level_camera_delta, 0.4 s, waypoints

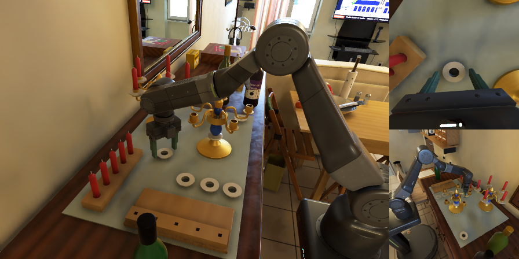R -83 534 686, 0 100 0, 77 0 63, 72. Base. Camera 563, 2 54 84, 100 -4 0

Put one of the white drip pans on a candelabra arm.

R499511500
